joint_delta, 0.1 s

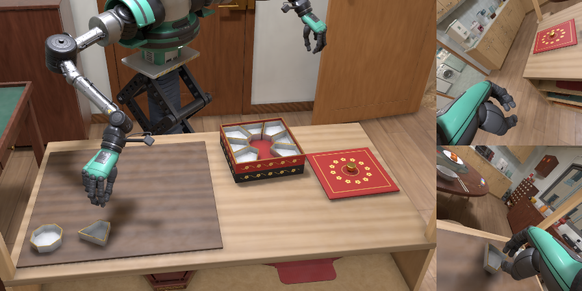R joints 66 90 -79 86 33 -63 94, 434 -704 108, 8 -27 -96, 28 -92 28, 13, tips 15 33 125, 23 60 126, 6 61 125, -10 40 66, -21 39 60. L joints 60 73 -45 115 63 -74 38, 508 310 220, 0 1 -100, -100 0 0, 13, tips 15 -33 124, 24 -60 125, 7 -61 125, -10 -40 66, -22 -39 60. Torso joints 279. Base. Camera 1262 -1233 965, -51 63 -59, 78 62 0

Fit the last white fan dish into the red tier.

R477475487455495524527501t500500500i500500500m500500500r500500500l500500500 L500500500499500500499499t500500500i500500500m500500500r500500500l501500500 B500500500
